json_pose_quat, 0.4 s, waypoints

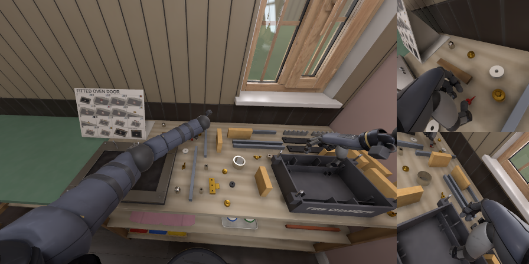R 508 -401 185, 0 0 -100, 82 57 0, 63, tips 15 8 124, 23 86 126, 6 86 125, -10 40 66, -21 39 60. L 707 138 25, 18 -7 -98, -38 -93 0, 9, tips 18 -30 106, 18 -65 108, 6 -43 74, -10 -40 66, -21 -39 60. Base. Head 8 42. Camera 133 12 598, 73 11 -67, 14 -99 0
{"right": {"position": [0.508, -0.401, 0.185], "rotation": [0.001, -0.461, -0.887, 0.002], "gripper": 0.063, "thumb": [0.015, 0.008, 0.124], "index": [0.023, 0.086, 0.126], "middle": [0.006, 0.086, 0.125], "ring": [-0.010, 0.040, 0.066], "little": [-0.021, 0.039, 0.060]}, "left": {"position": [0.707, 0.138, 0.025], "rotation": [0.019, 0.977, -0.190, 0.097], "gripper": 0.009, "thumb": [0.018, -0.030, 0.106], "index": [0.018, -0.065, 0.108], "middle": [0.006, -0.043, 0.074], "ring": [-0.010, -0.040, 0.066], "little": [-0.021, -0.039, 0.060]}, "base": [0.000, 0.000, 0.000], "head": [0.144, 0.735]}

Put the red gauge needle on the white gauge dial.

{"right": {"thumb": [0.015, 0.007, 0.124]}, "left": {"position": [0.705, 0.137, -0.004], "thumb": [0.018, -0.029, 0.106], "index": [0.017, -0.065, 0.108]}}
